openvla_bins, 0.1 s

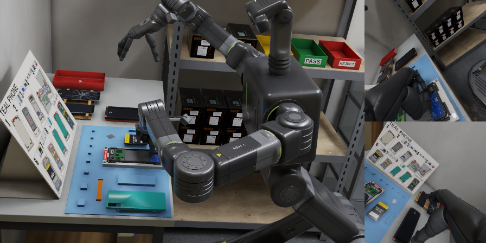R -143 -212 1656, -10 87 48, -99 -3 -15, 96, tips 15 -12 123, 21 106 124, 4 106 125, -13 107 122, -28 104 102. L -98 95 1598, -10 87 48, 8 49 -87, 1, tips 18 -34 106, 19 -56 108, 7 -44 67, -9 -41 60, -21 -40 54. Base. Camera 886, 11 -87 -48

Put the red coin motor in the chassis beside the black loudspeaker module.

128 128 128 128 128 128 255 128 128 128 128 128 128 128 128 128 128 128 128 128 128 128 128 129 128 128 128 128 0 128 128 128 128 128 128 128 128 128 128 128 128 128 128 128 128 128 128
